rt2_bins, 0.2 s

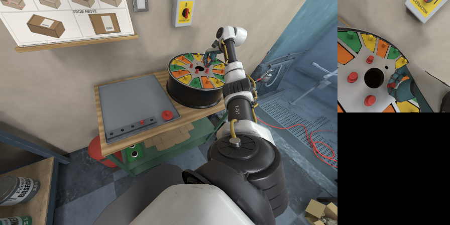R 464 -724 979, 0 0 -100, 97 -25 0, 8, tips 16 35 124, 24 58 125, 5 57 124, -10 43 56, -22 42 51. Base. Head -40 49. Camera 93 -57 1371, 44 -42 -80, -63 -77 5

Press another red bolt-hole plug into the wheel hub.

0 128 128 129 128 128 128 255 127 123 130 129 130 129 127 129 128 128 128 128 128 128 128 128 128 128 128 128
